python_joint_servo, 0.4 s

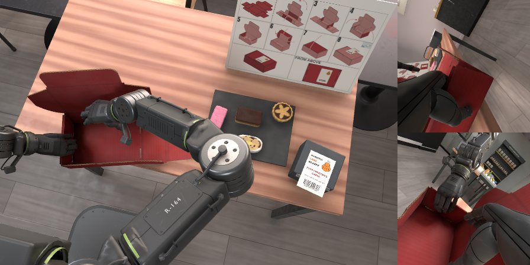R joints 85 39 -113 105 115 -29 -51, 424 -23 921, -1 14 -99, -7 99 14, 81, tips 13 -10 103, 18 90 104, 3 89 105, -10 90 103, -24 87 86. L joints 58 56 -107 124 21 -28 6, 353 98 831, 34 0 -94, -6 100 -3, 4, tips 12 -33 103, 16 -51 104, 3 -49 104, -10 -47 100, -23 -48 91. Torso joints 781. Base. Camera 194 -362 1812, 29 8 -95, 23 -97 -1
right.servo_j([1.478, 0.673, -1.964, 1.834, 2.002, -0.507, -0.882])
right.gripper.move(0.081)
right.move_thumb(0.013, -0.010, 0.103)
right.move_index(0.018, 0.090, 0.104)
right.move_middle(0.003, 0.089, 0.105)
right.move_ring(-0.010, 0.090, 0.103)
right.move_little(-0.024, 0.087, 0.086)
left.servo_j([1.013, 0.977, -1.875, 2.167, 0.375, -0.490, 0.105])
left.gripper.move(0.004)
left.move_thumb(0.012, -0.033, 0.103)
left.move_index(0.016, -0.051, 0.104)
left.move_middle(0.003, -0.049, 0.104)
left.move_ring(-0.010, -0.047, 0.100)
left.move_little(-0.023, -0.048, 0.091)
torso.move(0.781)
base.move(0.000, 0.000, 0.000)

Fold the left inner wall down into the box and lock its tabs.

right.servo_j([1.612, 0.576, -2.138, 1.888, 1.834, -0.293, -0.517])
right.move_thumb(0.013, -0.011, 0.103)
right.move_middle(0.004, 0.090, 0.105)
right.move_ring(-0.010, 0.090, 0.102)
right.move_little(-0.024, 0.088, 0.086)
left.servo_j([1.246, 0.923, -2.092, 2.070, 0.614, -0.296, -0.107])
left.gripper.move(0.000)
left.move_thumb(0.010, -0.043, 0.100)
left.move_index(0.017, -0.045, 0.103)
left.move_middle(0.004, -0.042, 0.101)
left.move_ring(-0.009, -0.047, 0.100)
